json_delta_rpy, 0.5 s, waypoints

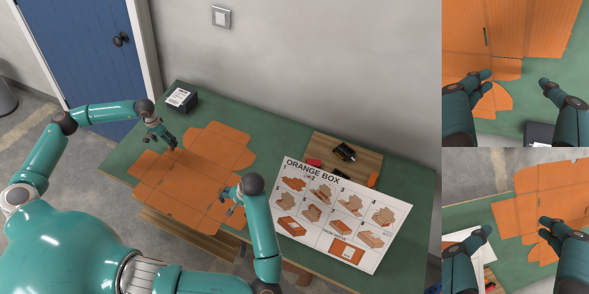R 448 -347 136, 12 23 -97, 14 96 24, 79, tips 0 -49 145, 12 47 147, -12 47 147. L 621 68 68, 14 -13 -98, 6 99 -12, 79, tips 0 49 146, 12 -47 147, -12 -47 147. Base. Camera -62 -530 1161, 56 27 -79, 44 -90 1

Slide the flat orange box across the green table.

{"right": {"position": {"x": 108.6, "y": 93.0, "z": -26.7}, "rotation": {"roll": -5.9, "pitch": -5.4, "yaw": 5.2}, "thumb": {"thumb_x": 0.0, "thumb_y": -0.3, "thumb_z": 0.0}, "index": {"index_x": 0.0, "index_y": 0.4, "index_z": 0.0}, "middle": {"middle_x": 0.0, "middle_y": 0.4, "middle_z": 0.0}}, "left": {"position": {"x": -1.1, "y": -0.2, "z": -0.9}, "thumb": {"thumb_x": 0.0, "thumb_y": 0.3, "thumb_z": 0.0}, "index": {"index_x": 0.0, "index_y": -0.1, "index_z": 0.0}, "middle": {"middle_x": 0.0, "middle_y": -0.1, "middle_z": 0.0}}, "base": {"forward": -0.1, "left": 0.2, "turn_left": 0.0}}
